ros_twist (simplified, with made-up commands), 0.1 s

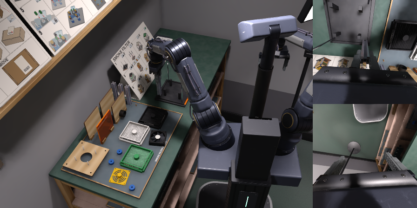R 362 -105 274, 0 0 -100, 0 100 0, 110. L 374 482 151, 0 -1 -100, -97 25 0, 20. Base. Camera -1021 200 1345, 70 15 -70, 15 -99 -7

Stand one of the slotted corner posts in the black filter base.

right_twist: {linear: {x: 0.000, y: 0.000, z: 0.000}, angular: {x: 0.00, y: 0.00, z: 0.00}}
right_gripper: {position: 0.110}
left_twist: {linear: {x: -0.003, y: 0.002, z: -0.061}, angular: {x: 0.00, y: 0.00, z: 0.00}}
left_gripper: {position: 0.000}
cmd_vel: {linear: {x: 0.000, y: 0.000}, angular: {z: 0.00}}
